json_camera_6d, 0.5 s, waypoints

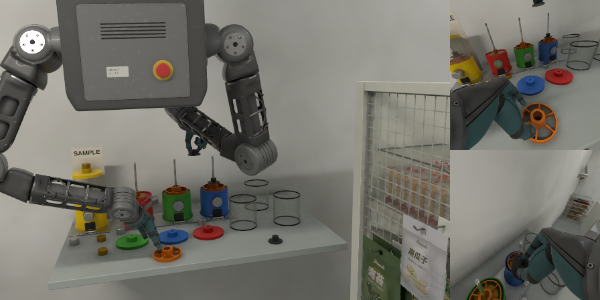R -116 1 1542, -19 84 51, 85 -12 52, 7, tips 16 30 124, 16 60 125, 6 45 63, -10 42 56. L -214 293 1283, 43 87 26, 22 18 -96, 32, tips 15 -15 125, 15 -79 125, 7 -43 74, -10 -41 66. Base. Camera 572, -3 -98 -19
{"right": {"position": [-0.116, 0.001, 1.542], "rotation": [-0.498, -0.525, 0.690, 0.847, -0.122, 0.518], "gripper": 0.007, "thumb": [0.016, 0.030, 0.124], "index": [0.016, 0.060, 0.125], "middle": [0.006, 0.045, 0.063], "ring": [-0.010, 0.042, 0.056]}, "left": {"position": [-0.214, 0.293, 1.283], "rotation": [0.877, -0.467, 0.116, 0.221, 0.177, -0.959], "gripper": 0.032, "thumb": [0.015, -0.015, 0.125], "index": [0.015, -0.079, 0.125], "middle": [0.007, -0.043, 0.074], "ring": [-0.010, -0.041, 0.066]}, "base": [0.000, 0.000, 0.000]}

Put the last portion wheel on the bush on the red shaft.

{"right": {"position": [-0.199, 0.009, 1.592], "rotation": [-0.619, -0.510, 0.598, 0.744, -0.136, 0.655], "gripper": 0.000, "thumb": [0.018, 0.049, 0.118], "index": [0.019, 0.043, 0.119], "middle": [0.006, 0.045, 0.063], "ring": [-0.010, 0.042, 0.056]}, "left": {"position": [-0.214, 0.293, 1.283], "rotation": [0.876, -0.468, 0.117, 0.222, 0.175, -0.959], "gripper": 0.032, "thumb": [0.015, -0.014, 0.125], "index": [0.015, -0.079, 0.125], "middle": [0.007, -0.043, 0.074], "ring": [-0.010, -0.040, 0.065]}, "base": [0.000, 0.000, 0.000]}
